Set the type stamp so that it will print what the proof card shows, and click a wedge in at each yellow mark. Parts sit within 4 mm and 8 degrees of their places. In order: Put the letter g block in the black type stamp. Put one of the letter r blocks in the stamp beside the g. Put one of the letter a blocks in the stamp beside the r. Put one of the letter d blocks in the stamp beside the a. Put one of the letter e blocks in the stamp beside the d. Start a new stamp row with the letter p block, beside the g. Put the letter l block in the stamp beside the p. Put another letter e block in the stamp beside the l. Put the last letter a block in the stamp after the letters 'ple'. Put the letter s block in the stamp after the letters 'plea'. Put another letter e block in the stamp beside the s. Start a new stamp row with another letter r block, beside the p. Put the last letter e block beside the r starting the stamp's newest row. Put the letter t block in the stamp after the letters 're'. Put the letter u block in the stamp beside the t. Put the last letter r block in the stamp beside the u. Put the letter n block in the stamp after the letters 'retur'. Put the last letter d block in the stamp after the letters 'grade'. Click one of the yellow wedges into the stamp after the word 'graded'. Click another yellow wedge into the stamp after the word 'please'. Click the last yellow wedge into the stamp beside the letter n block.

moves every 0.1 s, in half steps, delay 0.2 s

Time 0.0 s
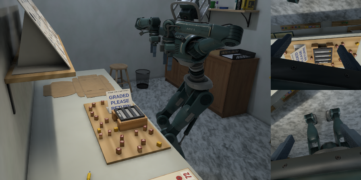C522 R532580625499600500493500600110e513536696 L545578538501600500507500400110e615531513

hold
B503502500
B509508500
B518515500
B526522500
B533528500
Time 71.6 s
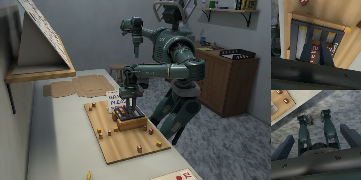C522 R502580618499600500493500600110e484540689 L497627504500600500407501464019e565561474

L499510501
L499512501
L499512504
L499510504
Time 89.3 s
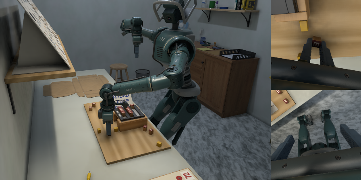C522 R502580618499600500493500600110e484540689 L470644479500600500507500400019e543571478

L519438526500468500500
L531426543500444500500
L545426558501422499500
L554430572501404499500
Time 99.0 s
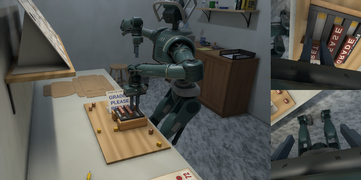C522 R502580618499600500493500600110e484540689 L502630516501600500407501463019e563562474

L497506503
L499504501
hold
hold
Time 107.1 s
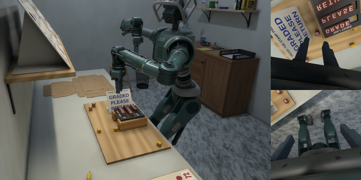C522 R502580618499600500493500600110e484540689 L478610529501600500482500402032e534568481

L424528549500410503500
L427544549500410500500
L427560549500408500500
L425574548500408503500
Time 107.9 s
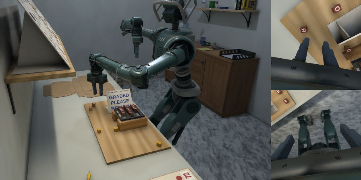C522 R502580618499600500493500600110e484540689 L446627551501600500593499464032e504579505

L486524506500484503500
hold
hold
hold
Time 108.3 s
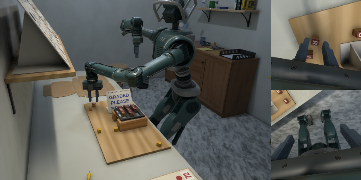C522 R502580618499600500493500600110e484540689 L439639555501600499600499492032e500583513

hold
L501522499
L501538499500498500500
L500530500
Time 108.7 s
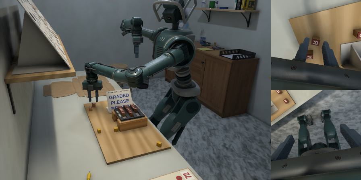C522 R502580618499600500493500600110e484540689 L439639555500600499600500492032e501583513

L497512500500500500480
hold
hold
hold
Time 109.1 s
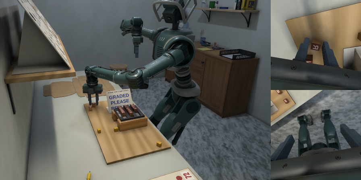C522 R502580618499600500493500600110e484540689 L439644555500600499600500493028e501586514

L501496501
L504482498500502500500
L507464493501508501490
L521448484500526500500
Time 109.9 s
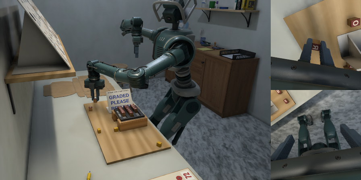C522 R502580618499600500493500600110e484540689 L443633552499600500596500474019e504582507

L580434443500592497500
L577446443500592497500
L577456443500592497500
L580468443499592499500
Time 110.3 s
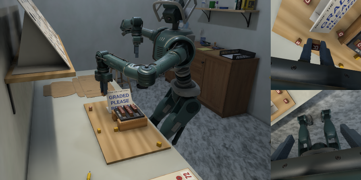C522 R502580618499600500493500600110e484540689 L460618540500600500561500420019e516573492

L577480443500592500500
L579492442501592499500
L577500443500592497500
L576508445499592499500
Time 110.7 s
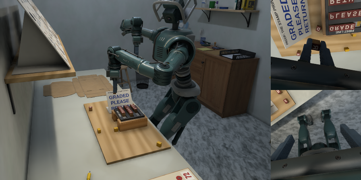C522 R502580618499600500493500600110e484540689 L477610528500600500494500400019e534568480

L576514445500590500500
L572520449500584500500
L565526454499576499500
L545532466499556499500
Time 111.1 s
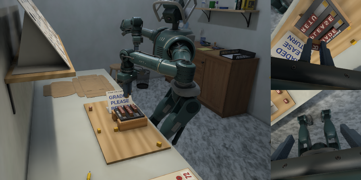C522 R502580618499600500493500600110e484540689 L494612515500600500432500427019e557562475

L528536479500536500500
L511540491500516500500
L504542498
L500538500
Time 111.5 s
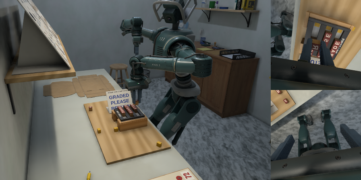C522 R502580618499600500493500600110e484540689 L505618508500600500407500462019e572556475

L500534500500500500500
L500520500
hold
hold
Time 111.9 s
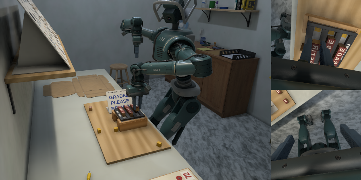C522 R502580618499600500493500600110e484540689 L505627508500600500407501464019e571557475

L497502503
L496504504
L499508504
L500512503
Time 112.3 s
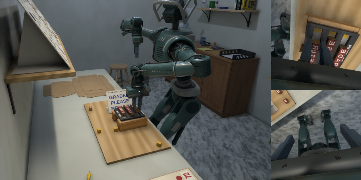C522 R502580618499600500493500600110e484540689 L505628508500600500407500464019e571557475

L500512503
L499510501
L499510501
L499508504
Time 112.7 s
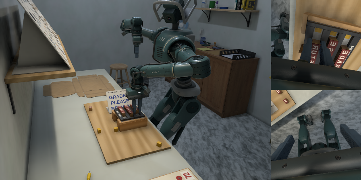C522 R502580618499600500493500600110e484540689 L505630509500600500407500464019e570558475

hold
hold
L500502500
hold
L500502500500500500510
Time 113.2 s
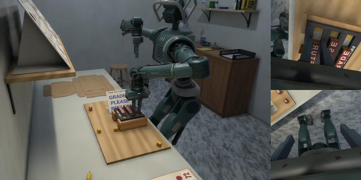C522 R502580618499600500493500600110e484540689 L504631509500600500407500464019e569558474

L500502500500500500508
hold
hold
L500496500
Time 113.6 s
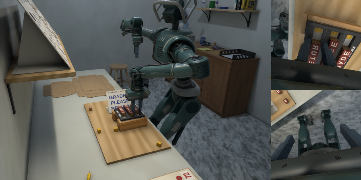C522 R502580618499600500493500600110e484540689 L504632509500600500407500464027e569558474

L500478500
L499458501500498500500
L490442505500488500500
L476438511500472500505
L455450521501446499500
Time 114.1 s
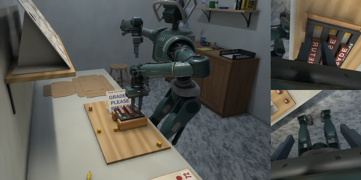C522 R502580618499600500493500600110e484540689 L504627509500600500407500463027e570558475

L436466531501424499500
L424484538500408500500e403534508
L418500541500398500500e401530515
L415512541500394500500e402530523
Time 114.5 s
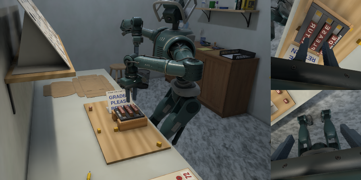C522 R502580618499600500493500600110e484540689 L495616513501600501427501431032e559562474

L414522543500392500500e406532530
L414530543500394500500e411530537
L414538543499394501500e412528544
L415540541499394501500
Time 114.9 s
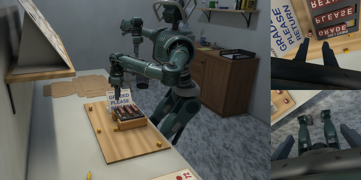C522 R502580618499600500493500600110e484539689 L477618522501600500497500400032e538569479

L415542541500394503500
L414546543500392503500
L415544541499396501500
L421540538500402500500
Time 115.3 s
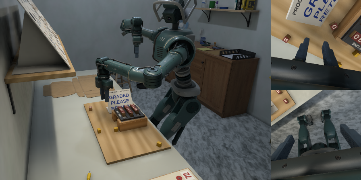C522 R502580618499600500493500600110e484540689 L457626532501600500571499430032e519576490

L430538534500412503500
L450532524500436503500
L468524514500462503500e480504528
L485514505500482503500
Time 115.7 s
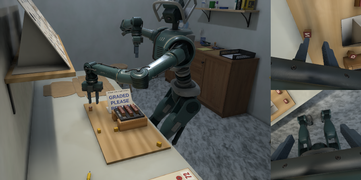C522 R502580618499600500493500600110e484539689 L440635541501600500600499495032e506582505

hold
L501500499500500500500
hold
L499504499
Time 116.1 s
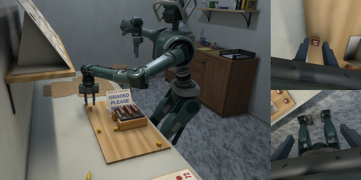C522 R502580618499600500493500600110e484540689 L436639543500600500599500514032e503583509

L499520499
L501534499
L501528499
L500512500500500500480
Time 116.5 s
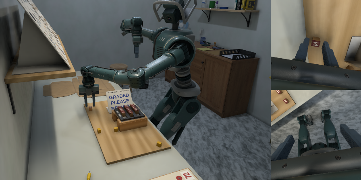C522 R502580618499600500493500600110e484540689 L436641542500600500599500513032e503583509

hold
hold
hold
hold
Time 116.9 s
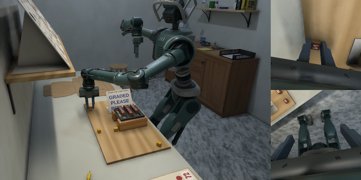C522 R502580618499600500493500600110e484540689 L436644542500600500599500513020e503585510

hold
L501498499500502500500
L511492494500512500490
L524482486500528500500
L544472473500552500500
L564466464500576500500
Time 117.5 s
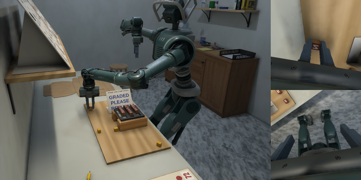C522 R502580618499600500493500600110e484540689 L437643542500600500600500509019e504585508

L578460458501592499500
L586458454500600497500e568466430
L589456451500604497500e573460434
L590454450500606497500e581462439
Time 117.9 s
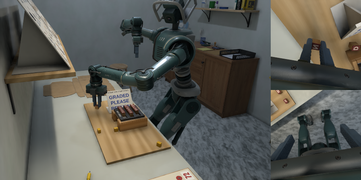C522 R502580618499600500493500600110e484540689 L450636535500600500590500457019e514581495

L587456450501606499500e584464447
L587458450501606499500e589462454
L587460450500606500500
L589466451499606499500
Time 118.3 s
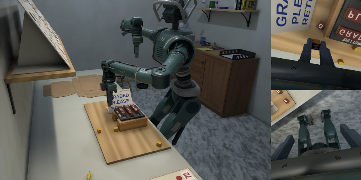C522 R502580618499600500493500600110e484540689 L470626524500600500532500405019e532573482

L590474450499606499500
L587480450500606497500
L580490455501598499500
L572496461500588500500
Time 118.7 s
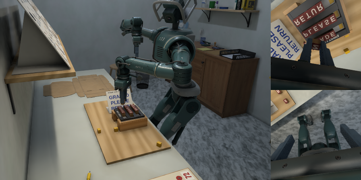C522 R502580618499600500493500600110e484539689 L489619513500600500454500411019e554564475

L553506470500564500500
L530516482500540500500
L514528491499520499500
L504534498
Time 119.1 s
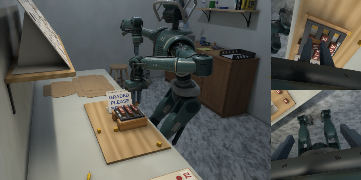C522 R503580618499600500493500600110e484539689 L505618505500600501410500456019e573556475

L500536500500500500500
L500534500
L500520500
L500506500
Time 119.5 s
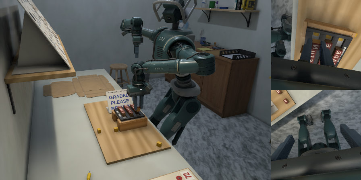C522 R502580618499600500493500600110e484539689 L506625504501600500407501464019e574555475

hold
hold
L497502503
L497504506
L497508506
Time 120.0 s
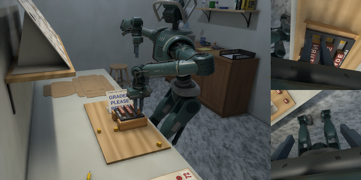C522 R502580618499600500493500600110e484539689 L507627504501600500407501464019e574555475

L497510503
L499512501
L499512501
L497510503
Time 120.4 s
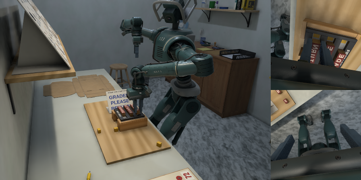C522 R502580618499600500493500600110e484539689 L506629505501600500407501464019e572556475

L497506503
L499504501
hold
hold
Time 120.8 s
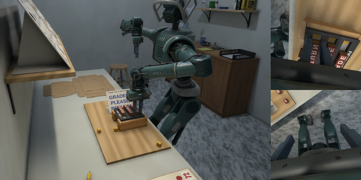C522 R503580618499600500493500600110e484539689 L506631505501600500407501464019e571557475

L500500500
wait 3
L500500500500500500510
L500500500500500500508
hold
hold
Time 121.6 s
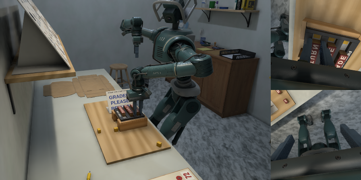C522 R502580618499600500493500600110e484539689 L506631505501600500407501464023e572556475

L500496500
L500482500
L497468500
L497462500500496500500
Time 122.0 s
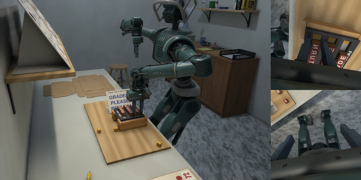C522 R502580618499600500493500600110e484539689 L506631505501600500407501464027e572556475

L495464506500486500500
L486470512500464500500
L475476518500440500500
L467482524500418500500
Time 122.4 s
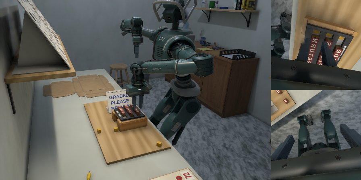C522 R502580618499600500493500600110e484539689 L505623506501600500409501459027e572556475

L461488530500404500500
L457492531500398500500
L457496531500396500500
L457500531500394500500
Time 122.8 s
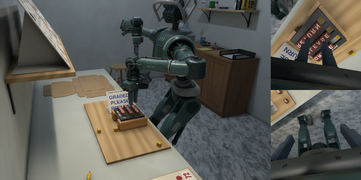C522 R502580618499600500493500600110e484539689 L498619511501600500446500416027e564560474

L457504534500392500500
L459510533500394500500e447520510
L457514531499394501500e447516513
L457516531499396501500
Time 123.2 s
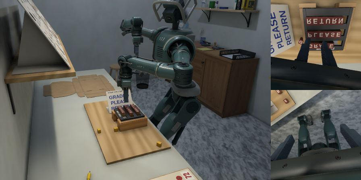C522 R502580618499600500493500600110e484539689 L489619518501600500523500403027e551567476

L460520531501398501500
L463526528501404501500
L467530524500418500500
L478532518500444500500
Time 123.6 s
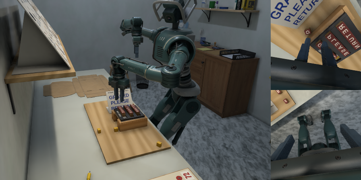C522 R502580618499600500493500600110e484539689 L480622525501600500585499448027e539571479

L489536509499468501500
L496540504
L499542501
L500540500501500501500
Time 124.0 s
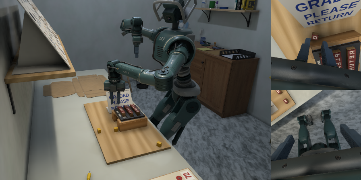C522 R502580618499600500493500600110e484539689 L474630529501600500600499490027e533576482

L501532499
L501516499500500500500
L500504500
hold
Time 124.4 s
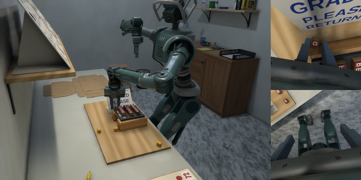C522 R502580618499600500493500600110e484539689 L474638529500600500600500492027e534579483

hold
L501520501
L501536501
L500530500
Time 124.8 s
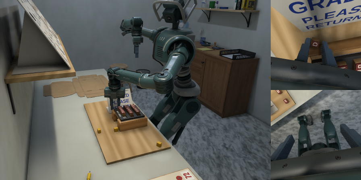C522 R502580618499600500493500600110e484539689 L474639529500600500600500492027e534579483

L499512499500500500485
L500502500
hold
hold
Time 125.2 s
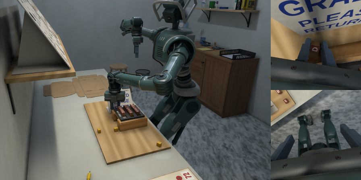C522 R502580618499600500493500600110e484539689 L474644529501600500600499492021e534581483

L500496500
L500482500e498486496
L500464500500500500490
L500442500
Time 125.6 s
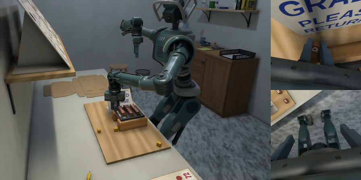C522 R502580618499600500493500600110e484539689 L475643529501600500600499492019e534581483

L500422500500502500500
L503418494500512500500
L505422488500528500500
L510430477500552500500
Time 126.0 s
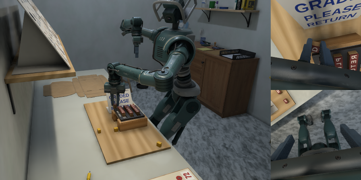C522 R502580618499600500493500600110e484539689 L474629529500600500599500490019e533576482

L516440465500576500500
L520452458499592499500
L520462455499602499500
L520472455500606500500
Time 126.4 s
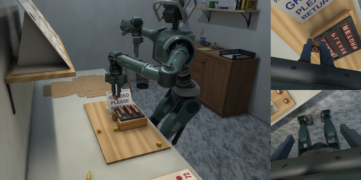C522 R502580618499600500493500600110e484539689 L477615523500600500585500447019e537571480

L520480455501606499500
L520490455499604499500
L520496455500606500500
L521504457500606500500
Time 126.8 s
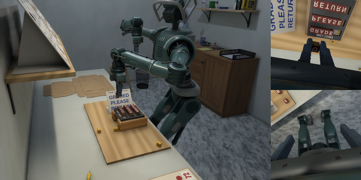C522 R502580618499600500493500600110e484539689 L482609513501600500521500402019e545567477

L520512455500604500500
L521520454500604500500
L520526458500600500500
L517534464499584501500
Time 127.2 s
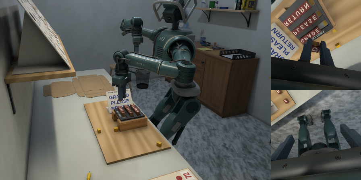C522 R502580618499600500493500600110e484539689 L486611503501600501445501416019e554564475

L512540473499564501500
L506544484500540500500
L503546494500518500500
L501546499
